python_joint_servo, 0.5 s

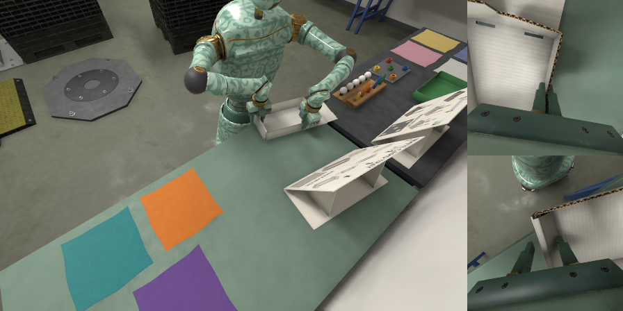R joints 119 34 -116 129 113 -81 124, 390 -127 38, -1 0 -100, 16 99 0, 44. L joints 97 21 -89 90 121 -109 6, 521 64 37, -5 0 -100, 99 -14 -5, 2. Torso joints 214. Base. Camera 1006 -570 818, -51 26 -82, 45 89 0
right.servo_j([2.074, 0.599, -2.023, 2.246, 1.969, -1.418, 2.164])
right.gripper.move(0.044)
left.servo_j([1.693, 0.362, -1.557, 1.577, 2.119, -1.896, 0.109])
left.gripper.move(0.002)
torso.move(0.214)
base.move(0.000, 0.000, 0.000)

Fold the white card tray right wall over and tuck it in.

right.servo_j([2.072, 0.572, -2.026, 2.227, 1.976, -1.427, 2.166])
left.servo_j([1.671, 0.368, -1.561, 1.573, 2.092, -1.893, 0.083])
left.gripper.move(0.000)
base.move(0.000, 0.000, 0.001)
